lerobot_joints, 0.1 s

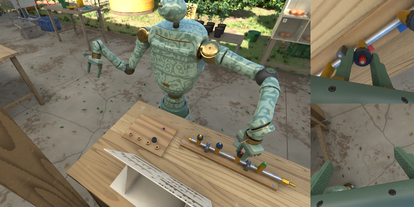R joints 23 19 44 118 132 165 77, 409 -501 143, 48 0 -88, 0 -100 0, 110. L joints 56 85 -59 81 117 -95 -19, 399 601 101, 0 0 -100, -68 -73 0, 30. Torso joints 312. Base. Camera 967 520 791, -59 -45 -67, -60 80 0
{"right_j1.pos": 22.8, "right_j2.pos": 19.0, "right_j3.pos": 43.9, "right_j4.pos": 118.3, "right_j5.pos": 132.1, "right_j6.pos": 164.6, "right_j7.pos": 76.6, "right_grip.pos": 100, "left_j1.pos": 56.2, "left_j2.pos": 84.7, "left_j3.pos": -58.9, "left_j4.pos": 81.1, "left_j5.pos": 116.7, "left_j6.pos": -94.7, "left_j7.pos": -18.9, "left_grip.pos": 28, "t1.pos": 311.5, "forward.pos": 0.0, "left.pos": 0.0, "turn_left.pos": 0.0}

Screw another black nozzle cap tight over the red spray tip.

{"right_j1.pos": 22.8, "right_j2.pos": 19.0, "right_j3.pos": 43.9, "right_j4.pos": 118.2, "right_j5.pos": 132.0, "right_j6.pos": 164.5, "right_j7.pos": 76.6, "right_grip.pos": 100, "left_j1.pos": 55.0, "left_j2.pos": 84.4, "left_j3.pos": -57.2, "left_j4.pos": 80.9, "left_j5.pos": 116.5, "left_j6.pos": -95.3, "left_j7.pos": -46.5, "left_grip.pos": 22, "t1.pos": 311.6, "forward.pos": 0.1, "left.pos": 0.0, "turn_left.pos": 0.0}
